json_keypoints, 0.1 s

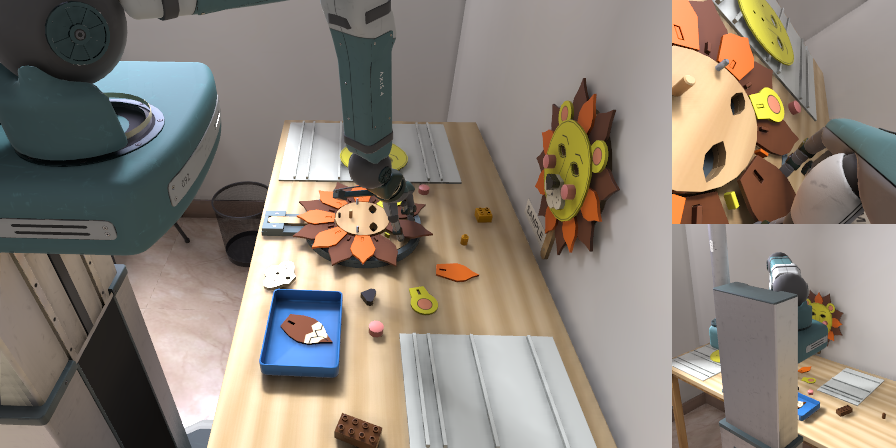R 440 392 41, 27 -10 -96, 39 92 1, 35, tips 16 12 124, 16 79 126, 7 45 62. Base. Camera 318 -428 695, -3 78 -62, 100 4 0
{"arm": {"points": [407.4, 404.6, 155.4, 429.6, 367.0, 40.2, 451.1, 417.4, 41.0], "thumb": [15.7, 12.3, 124.3], "index": [15.5, 78.9, 125.6], "middle": [6.6, 45.3, 62.3]}, "base": [0.0, 0.0, 0.000]}

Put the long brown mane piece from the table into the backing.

{"arm": {"points": [405.6, 405.3, 150.6, 433.3, 374.1, 36.3, 448.0, 410.5, 36.8], "thumb": [16.2, 23.5, 123.5], "index": [16.3, 67.9, 124.4], "middle": [6.6, 45.4, 62.2]}}
